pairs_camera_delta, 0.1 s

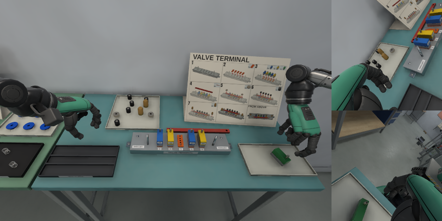R 414 103 525, -6 73 68, 22 67 -71, 68, tips 15 5 125, 24 88 125, 6 88 125, -10 40 66, -21 39 59. L -234 56 473, -4 74 67, -50 57 -65, 36, tips 15 -22 124, 24 -72 125, 6 -72 125, -10 -40 66, -21 -39 59. Base. Camera 535, 4 -73 -68

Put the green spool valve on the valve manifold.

R: position x=+10 y=+4 z=+2 rotation rx=-0.1 ry=-4.7 rz=-5.2 grip=+1 thumb thumb_x=+0 thumb_y=+0 thumb_z=+0 index index_x=+0 index_y=+0 index_z=+0 middle middle_x=+0 middle_y=+0 middle_z=+0 ring ring_x=+0 ring_y=+0 ring_z=-1 little little_x=+0 little_y=+0 little_z=+0 | L: position x=+0 y=+0 z=+0 grip=+1 thumb thumb_x=+0 thumb_y=+1 thumb_z=+0 index index_x=+0 index_y=+0 index_z=+0 middle middle_x=+0 middle_y=+0 middle_z=+0 ring ring_x=+0 ring_y=+0 ring_z=+1 little little_x=+0 little_y=+0 little_z=+1 | base forward=+0 left=+0 turn_left=+0.0
